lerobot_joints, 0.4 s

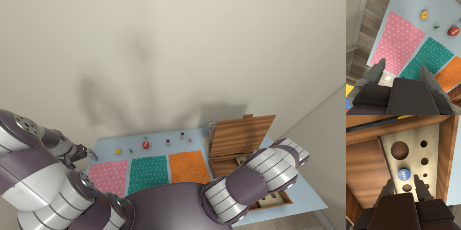R joints 71 46 51 53 3 30 -74, 212 -600 94, 3 1 -100, 0 -100 -1, 55. L joints 41 14 13 117 0 36 -22, 307 404 334, 1 0 -100, 34 -94 0, 94. Torso joints 852. Base. Camera 21 -13 929, 68 -9 -72, -14 -99 0
{"right_j1.pos": 70.6, "right_j2.pos": 45.9, "right_j3.pos": 50.7, "right_j4.pos": 52.6, "right_j5.pos": 3.4, "right_j6.pos": 30.5, "right_j7.pos": -73.7, "right_grip.pos": 59, "left_j1.pos": 41.3, "left_j2.pos": 13.6, "left_j3.pos": 13.0, "left_j4.pos": 117.4, "left_j5.pos": 0.1, "left_j6.pos": 35.5, "left_j7.pos": -21.6, "left_grip.pos": 100, "t1.pos": 852.0, "forward.pos": 0.0, "left.pos": 0.0, "turn_left.pos": 0.0}

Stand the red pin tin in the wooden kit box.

{"right_j1.pos": 65.6, "right_j2.pos": 27.0, "right_j3.pos": 60.6, "right_j4.pos": 67.9, "right_j5.pos": 6.0, "right_j6.pos": 24.1, "right_j7.pos": -74.5, "right_grip.pos": 59, "left_j1.pos": 41.3, "left_j2.pos": 13.7, "left_j3.pos": 13.0, "left_j4.pos": 117.5, "left_j5.pos": 0.2, "left_j6.pos": 35.5, "left_j7.pos": -21.7, "left_grip.pos": 100, "t1.pos": 852.3, "forward.pos": 0.1, "left.pos": 0.2, "turn_left.pos": 0.0}
